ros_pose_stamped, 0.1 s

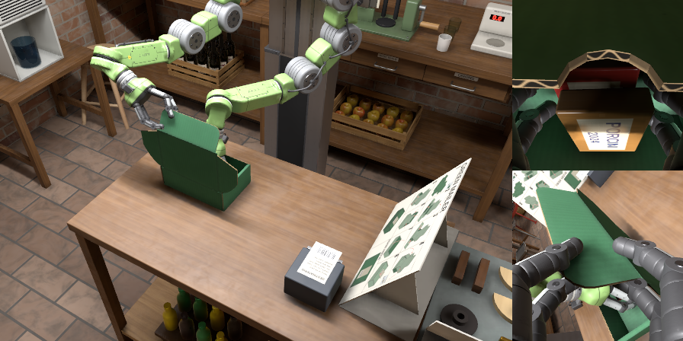R 583 -81 259, 5 86 -50, 70 -39 -60, 26, tips 19 -20 146, 18 22 147, -18 19 146, -18 -22 146. L 534 -2 24, 39 -1 -92, 0 100 -1, 77, tips 18 48 146, 18 -45 145, -18 -48 146, -18 48 147. Base. Camera 1394 731 1071, -63 -39 -67, -53 85 -1
right_pose: {position: {x: 0.5826, y: -0.0811, z: 0.2592}, orientation: {x: -0.807, y: -0.317, z: -0.207, w: 0.454}}
right_gripper: {position: 0.0257}
right_thumb: {thumb_x: 0.0191, thumb_y: -0.0201, thumb_z: 0.1464}
right_index: {index_x: 0.0184, index_y: 0.0216, index_z: 0.1466}
right_middle: {middle_x: -0.0184, middle_y: 0.0194, middle_z: 0.1460}
right_ring: {ring_x: -0.0184, ring_y: -0.0219, ring_z: 0.1464}
left_pose: {position: {x: 0.5339, y: -0.0022, z: 0.0239}, orientation: {x: 0.000, y: 0.980, z: -0.004, w: 0.201}}
left_gripper: {position: 0.0771}
left_thumb: {thumb_x: 0.0183, thumb_y: 0.0479, thumb_z: 0.1458}
left_index: {index_x: 0.0184, index_y: -0.0452, index_z: 0.1453}
left_middle: {middle_x: -0.0184, middle_y: -0.0482, middle_z: 0.1465}
left_ring: {ring_x: -0.0184, ring_y: 0.0481, ring_z: 0.1467}
base: {forward: 0.0000, left: 0.0000, turn_left: 0.000}

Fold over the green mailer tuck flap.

right_pose: {position: {x: 0.5751, y: -0.0811, z: 0.2507}, orientation: {x: -0.741, y: -0.449, z: -0.278, w: 0.415}}
right_gripper: {position: 0.0284}
right_thumb: {thumb_x: 0.0181, thumb_y: -0.0231, thumb_z: 0.1464}
right_index: {index_x: 0.0184, index_y: 0.0225, index_z: 0.1466}
right_middle: {middle_x: -0.0184, middle_y: 0.0222, middle_z: 0.1467}
right_ring: {ring_x: -0.0184, ring_y: -0.0222, ring_z: 0.1465}
left_pose: {position: {x: 0.5328, y: 0.0005, z: 0.0094}, orientation: {x: -0.001, y: 0.980, z: -0.002, w: 0.201}}
left_gripper: {position: 0.0819}
left_thumb: {thumb_x: 0.0188, thumb_y: 0.0494, thumb_z: 0.1463}
left_index: {index_x: 0.0184, index_y: -0.0481, index_z: 0.1464}
left_middle: {middle_x: -0.0184, middle_y: -0.0483, middle_z: 0.1464}
left_ring: {ring_x: -0.0184, ring_y: 0.0485, ring_z: 0.1467}
base: {forward: 0.0001, left: 0.0001, turn_left: 0.000}
